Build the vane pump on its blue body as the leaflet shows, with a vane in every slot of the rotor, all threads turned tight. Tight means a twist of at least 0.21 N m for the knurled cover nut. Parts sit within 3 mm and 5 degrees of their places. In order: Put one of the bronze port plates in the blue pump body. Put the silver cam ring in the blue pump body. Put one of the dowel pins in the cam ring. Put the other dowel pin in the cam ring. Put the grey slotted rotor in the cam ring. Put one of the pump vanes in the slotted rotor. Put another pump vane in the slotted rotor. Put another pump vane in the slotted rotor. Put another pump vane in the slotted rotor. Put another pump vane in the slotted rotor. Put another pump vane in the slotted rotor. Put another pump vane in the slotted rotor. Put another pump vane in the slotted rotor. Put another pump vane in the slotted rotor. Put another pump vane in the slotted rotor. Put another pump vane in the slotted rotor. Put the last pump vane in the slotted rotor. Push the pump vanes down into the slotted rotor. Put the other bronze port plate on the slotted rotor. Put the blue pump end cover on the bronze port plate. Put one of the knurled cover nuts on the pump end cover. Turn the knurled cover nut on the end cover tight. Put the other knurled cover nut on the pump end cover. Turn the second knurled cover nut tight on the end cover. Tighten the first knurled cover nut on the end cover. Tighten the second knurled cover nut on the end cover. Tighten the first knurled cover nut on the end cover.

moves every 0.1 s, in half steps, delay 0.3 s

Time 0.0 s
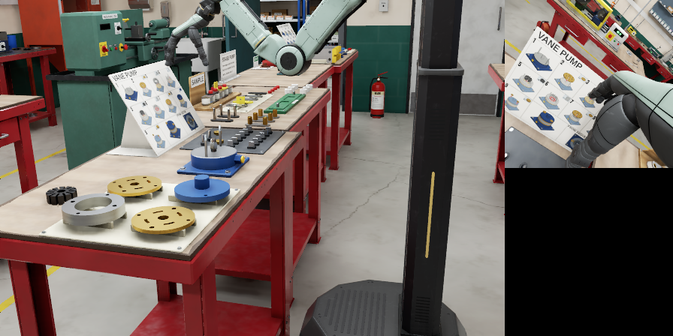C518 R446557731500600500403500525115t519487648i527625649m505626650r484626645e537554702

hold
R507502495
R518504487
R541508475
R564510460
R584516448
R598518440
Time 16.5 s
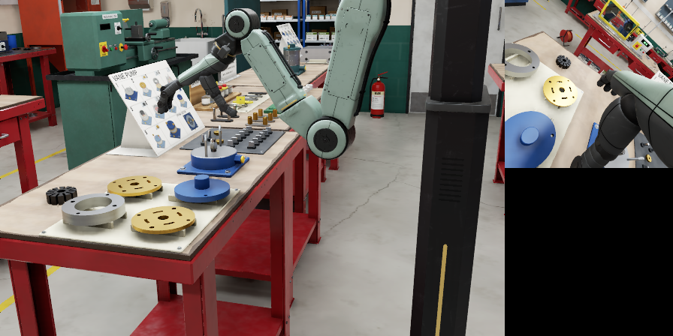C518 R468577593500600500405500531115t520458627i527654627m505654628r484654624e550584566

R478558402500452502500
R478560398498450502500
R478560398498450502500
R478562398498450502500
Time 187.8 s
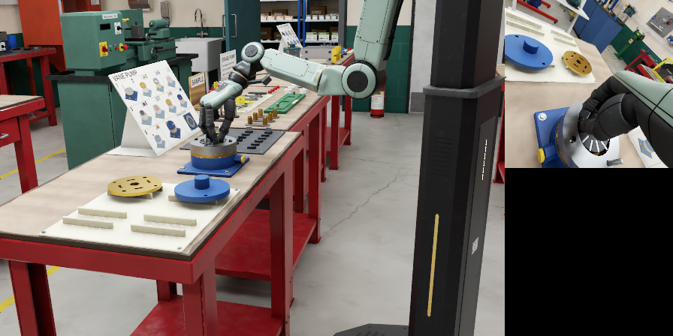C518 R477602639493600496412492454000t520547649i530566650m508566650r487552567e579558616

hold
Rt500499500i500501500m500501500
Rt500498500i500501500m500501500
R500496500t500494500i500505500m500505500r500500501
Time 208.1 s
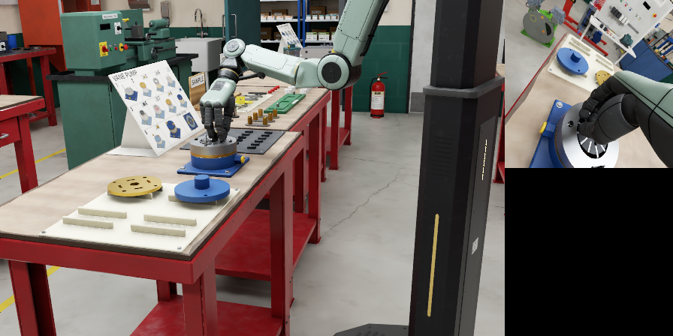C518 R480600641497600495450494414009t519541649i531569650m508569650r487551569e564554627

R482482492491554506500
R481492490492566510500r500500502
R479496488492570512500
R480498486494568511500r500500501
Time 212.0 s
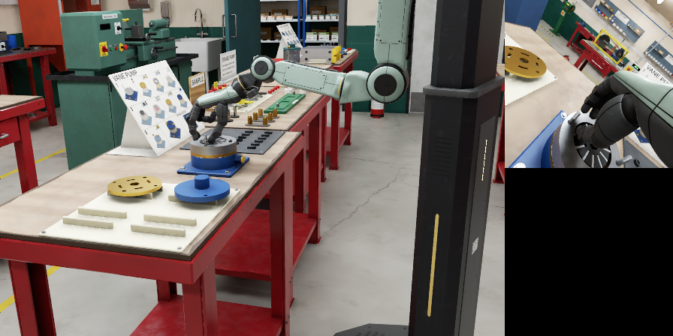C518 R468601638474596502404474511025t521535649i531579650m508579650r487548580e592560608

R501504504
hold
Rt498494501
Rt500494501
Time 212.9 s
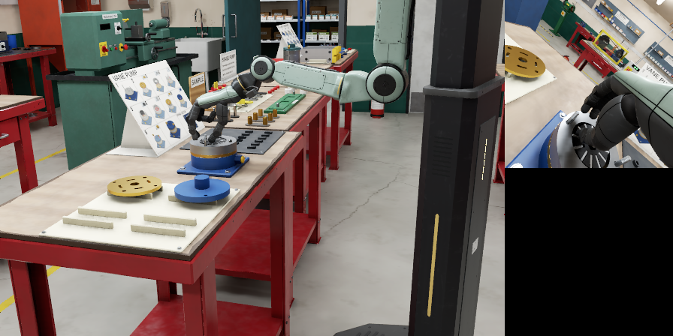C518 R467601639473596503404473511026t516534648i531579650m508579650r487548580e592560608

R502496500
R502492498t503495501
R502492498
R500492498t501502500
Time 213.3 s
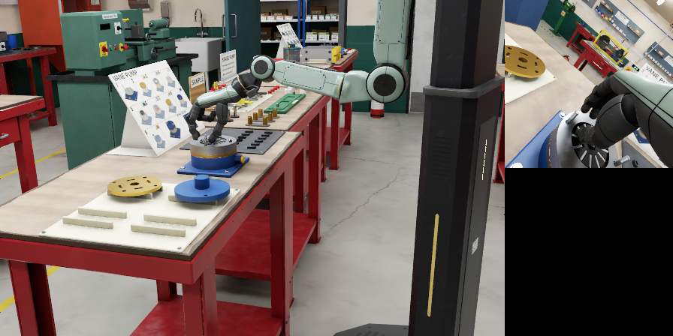C518 R468600639474596503404473511027t518533649i531579650m508579650r487548580e592560608

R500496498t500504499
Rt499504499
Rt499503499
hold
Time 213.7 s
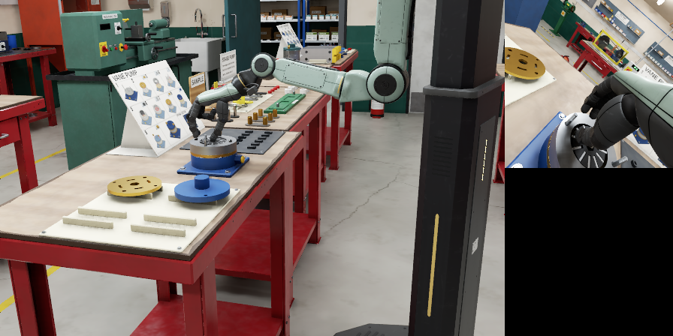C518 R468599638474596503404473511030t520530650i531579650m508579650r487548580e593560608

hold
R501502496
R500504490500502500500
R502504489
R502506491
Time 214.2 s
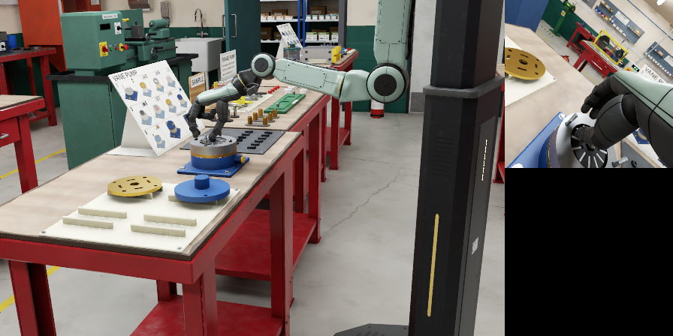C518 R468599638474596503404474511026t519533649i531579650m508579650r487549580e593560608

R501508494
R500508498
hold
R499504504
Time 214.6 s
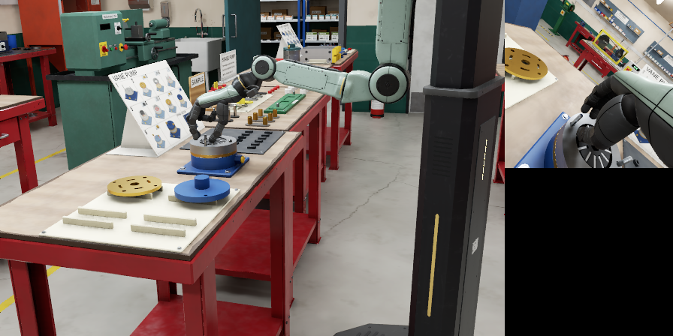C518 R468600636474596503404474511026t519534649i531579650m508579650r487548580e594560608

R499504506
R499504506
R500502508
R500502508
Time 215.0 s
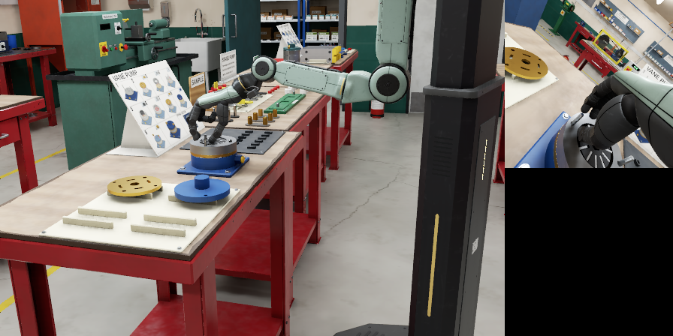C518 R468600636474596503404474512026t520534648i531579650m508579650r487548580e594560608

R500502508t500498501
R501502506
hold
R500504502t498498500
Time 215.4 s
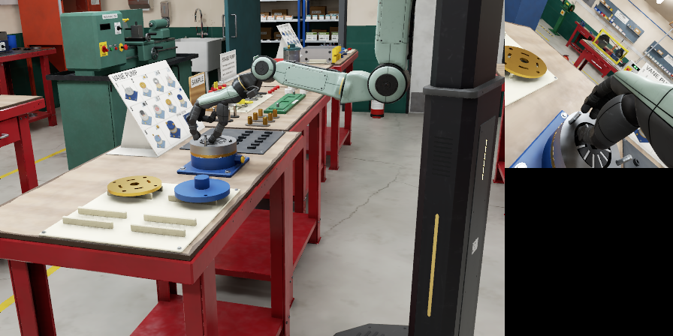C518 R468600638474596503404474511025t520534648i531579650m508579650r487548580e593560608

hold
Rt498497500
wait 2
Rt499496501
hold
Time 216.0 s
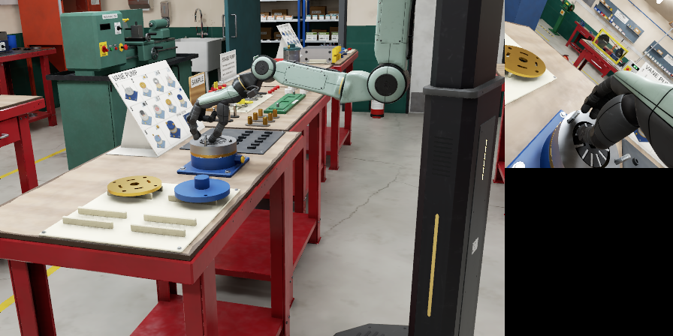C518 R468600638474596503404474512025t519535648i531579650m508579650r487548580e593560608

R500500500500502500500
R500496500500508500500
R506494499500512500500
R514492499500516500500t500499500
R520494500500518500500t501502500
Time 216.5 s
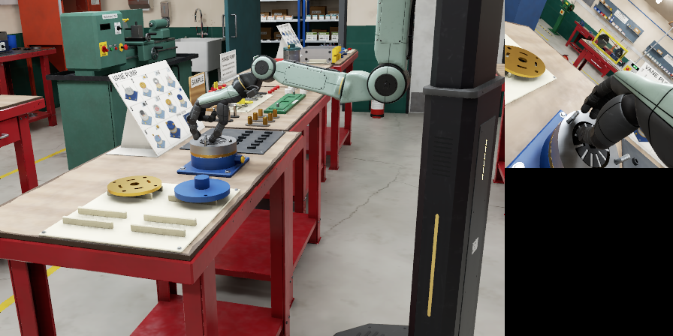C518 R468600638474596503404474512026t519534649i531579650m508579650r487548580e593560608

R522500499500516500500
R516504500500510500500
R506508501500504500500
R502510502
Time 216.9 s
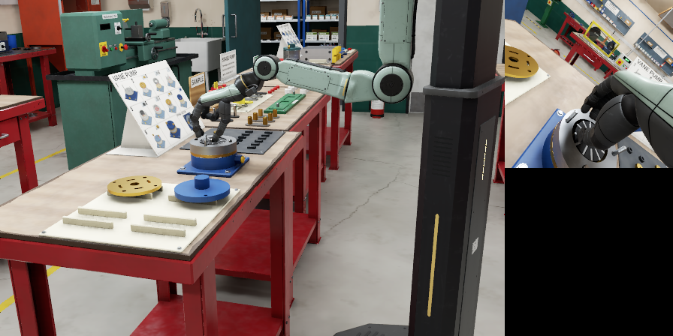C518 R471599638475597506406474523028t519531649i531579650m508579650r487548580e597560607

R500506502
R498504502
R497504505t499499500
R495504507
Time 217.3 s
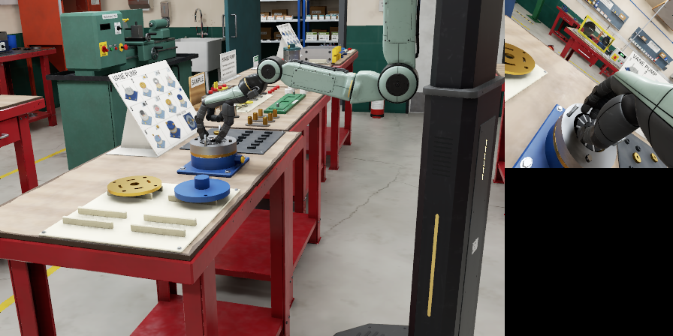C518 R473600639475597507408474528026t520534649i531579650m508579650r487549580e599559606

R495502507t499499499
R497502507
R497504507
R497502505
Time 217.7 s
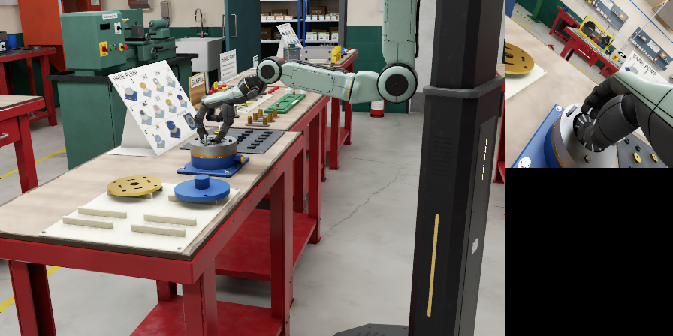C518 R473600639475597507408474528026t520534649i531579650m508579650r487549580e598559606

hold
hold
R500500500
R500492500t499499501
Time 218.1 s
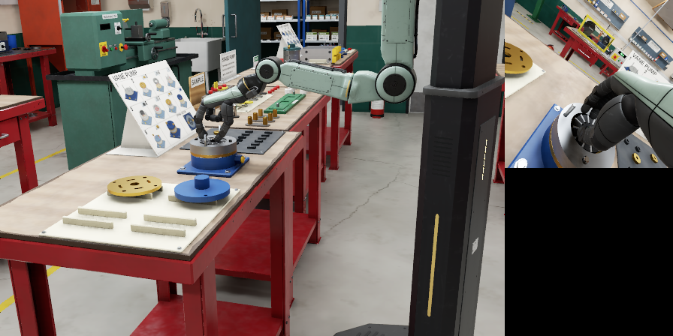C518 R472601640475597507407474528026t520534648i531579650m508579650r487548580e597560606

R500482502500502500500
R498476509500508500500t500500501
R498478517500516500500
R495486532500528500500
R494496546500538500500
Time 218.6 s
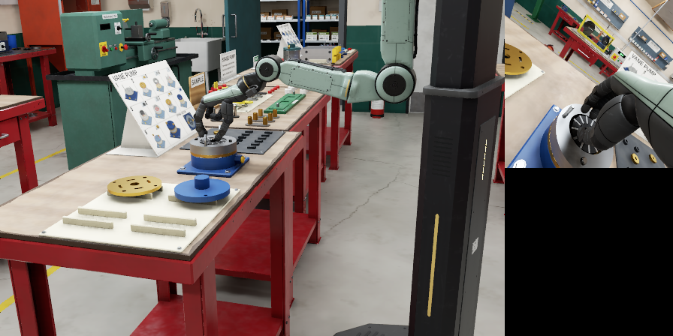C518 R472599641475597507408474528027t519533649i531579650m508579650r487549580e597560606

R493500553502542500500
R493502551502544500500
R493502544500540500500
R496508538500532500500
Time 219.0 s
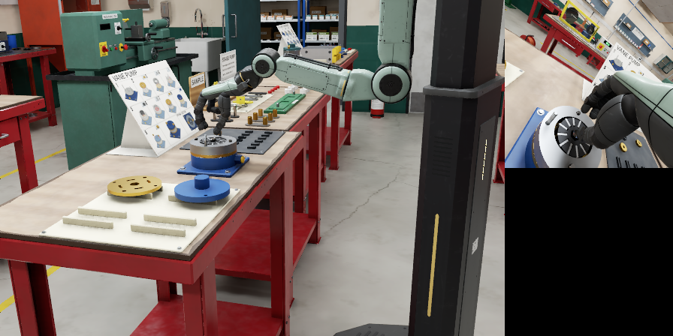C518 R472596646476597511413474543027t519533649i531579650m508579650r487548580e594560608

R497516523502518500500
R500522508
R500518502
R500512500
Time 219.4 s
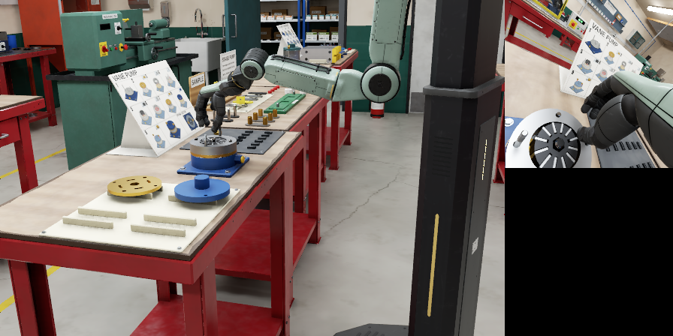C518 R470597658481597518432474569027t519533649i531579650m508579650r487549580e588560609

hold
R502504498
R501504494t500499500
R500504492
